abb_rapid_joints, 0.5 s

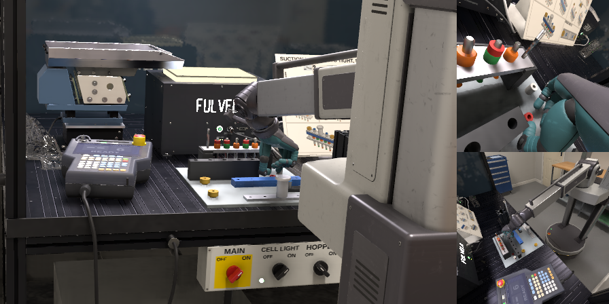R joints -7 78 245 -37 -67 79, 820 -7 17, -1 0 -100, 49 -87 0, 9, tips 17 28 104, 18 67 105, 6 36 87, -9 31 78, -18 32 70. Torso joints 673. Base. Camera -886 638 509, 93 -29 -23, -28 -96 6
MoveAbsJ [-6.7,77.7,245.1,-37.2,-66.8,78.8], vmax, fine, tool0;
g_MoveTo 8.6;
Set_thumb [17.4,28.2,103.7];
Set_index [17.8,67.3,105.0];
Set_middle [6.3,36.3,87.2];
Set_ring [-8.9,31.2,78.1];
Set_little [-18.3,32.0,69.9];
Set_torso [672.7];
Set_base [0.0,0.0,0.0];

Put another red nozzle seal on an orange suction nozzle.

MoveAbsJ [-6.6,77.1,246.0,-37.3,-66.3,79.2], vmax, fine, tool0;
g_MoveTo 1.6;
Set_thumb [17.4,33.2,103.7];
Set_index [17.8,62.2,104.0];
Set_middle [6.2,36.7,87.0];
Set_ring [-9.1,30.9,76.7];
Set_little [-18.0,32.3,70.6];
Set_base [0.1,0.2,0.0];
